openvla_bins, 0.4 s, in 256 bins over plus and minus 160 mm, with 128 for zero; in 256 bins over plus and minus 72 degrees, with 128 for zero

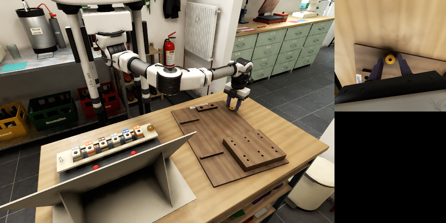R 341 -25 935, 1 80 61, 68 44 -59, 41. Base. Camera 579, -1 -80 -60

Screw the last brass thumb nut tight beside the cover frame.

128 132 132 128 128 128 1 128 128 128
